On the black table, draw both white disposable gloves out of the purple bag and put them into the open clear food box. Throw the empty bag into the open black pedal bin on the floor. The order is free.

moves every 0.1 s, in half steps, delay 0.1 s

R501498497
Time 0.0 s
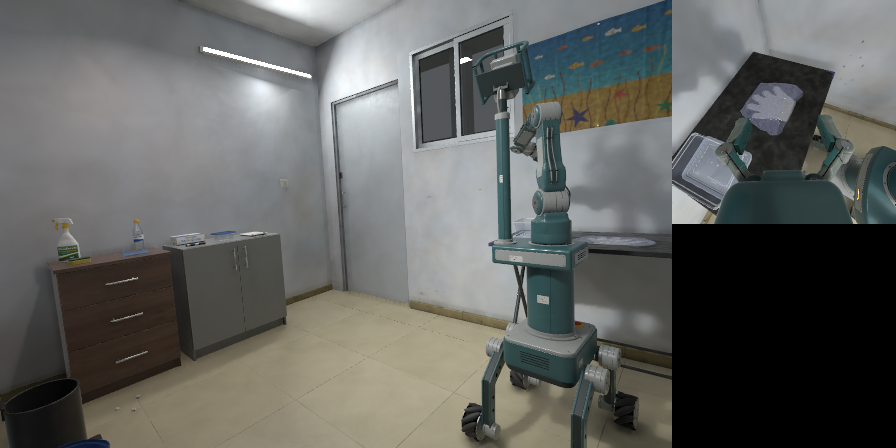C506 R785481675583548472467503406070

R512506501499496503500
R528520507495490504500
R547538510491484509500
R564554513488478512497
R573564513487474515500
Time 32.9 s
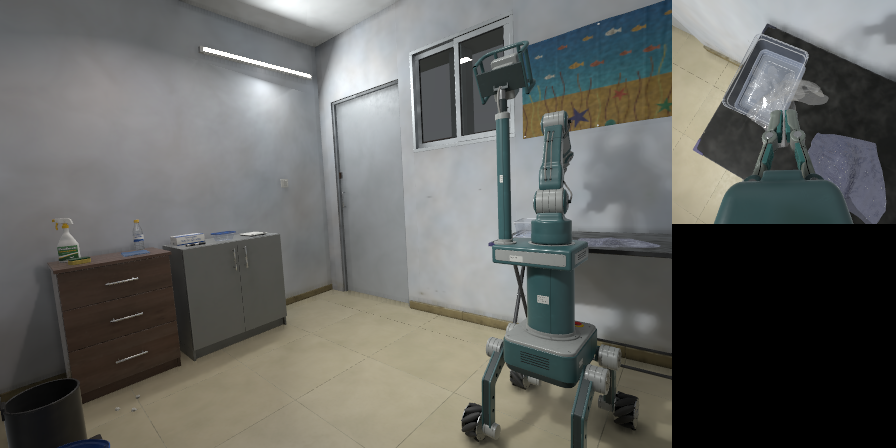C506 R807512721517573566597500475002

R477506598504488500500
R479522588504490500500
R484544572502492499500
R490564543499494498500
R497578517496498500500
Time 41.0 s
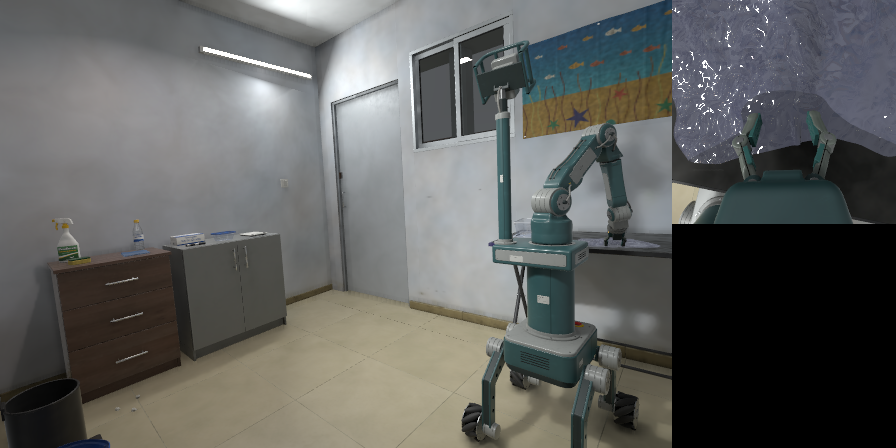C506 R829586642532580551584500446050

R497498499500500500490
R500498500500500500490
R499500498500500500490
R499500498499500498490
R497502499499500498490
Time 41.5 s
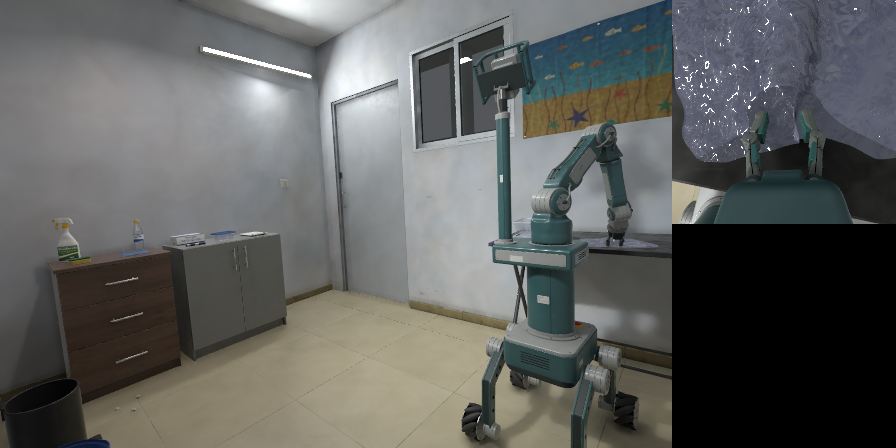C506 R829586642532580551584500446032

R500502500500500500490
R500504500498500501490
R500504500498500501490
R497504499
R497502499
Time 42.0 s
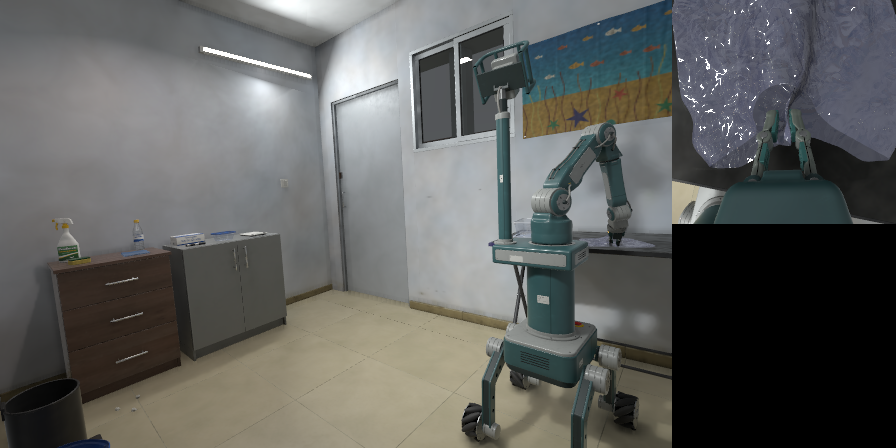C506 R829585642533580551584500446011

R497494499
R499490498
R500490500
R499494498500500500503
hold
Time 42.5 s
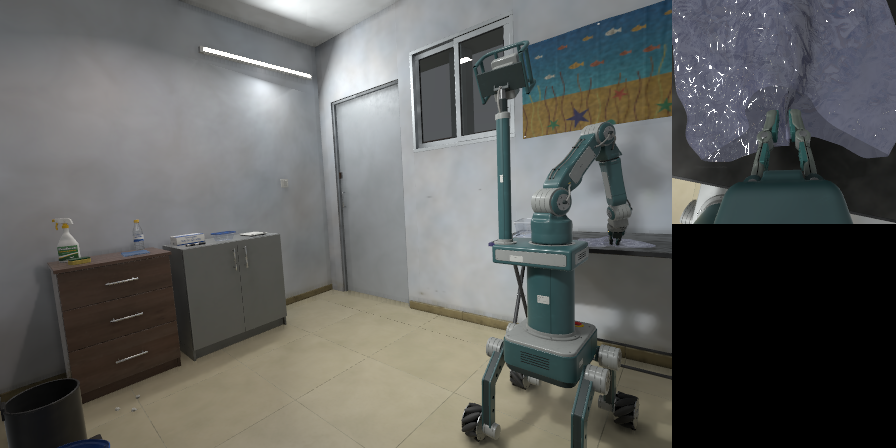C506 R829584642532580551584500446011

hold
R497496499500500500493
R498496501500500500486
hold
hold
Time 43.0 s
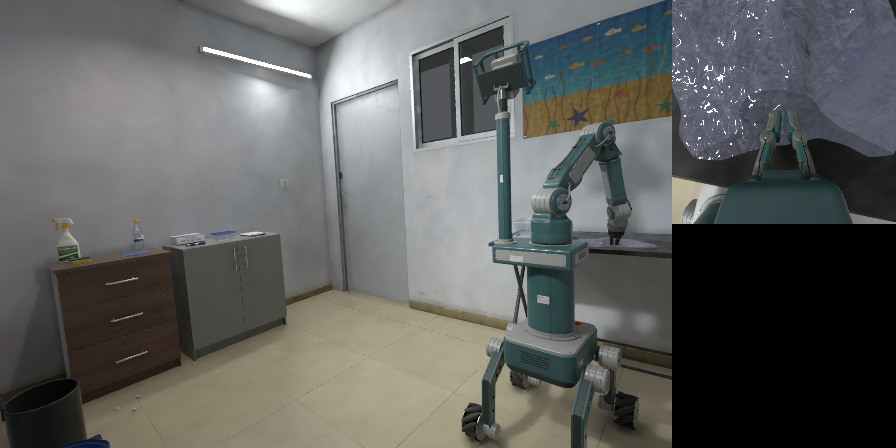C506 R829584642532580550584500446000

R499496498
R499480498
R499456498
R499428498
R499408498502500499500
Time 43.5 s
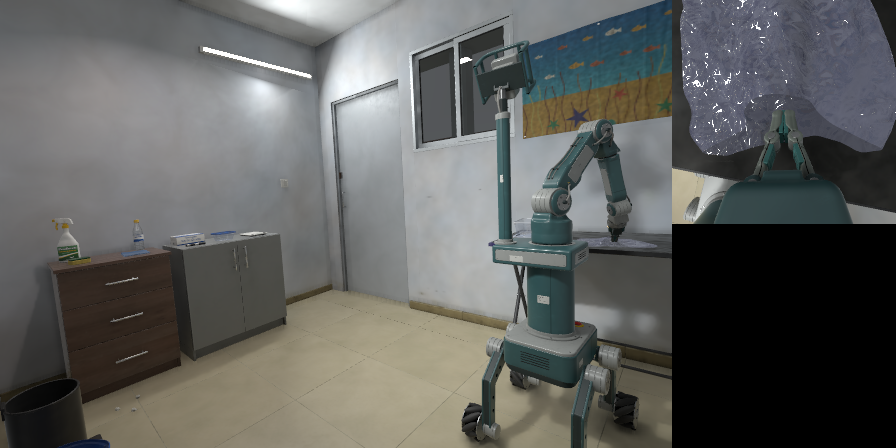C506 R829578642532580550584500446000

R499398498
R499394498
R500392500
R498394501
R498396501500500500500
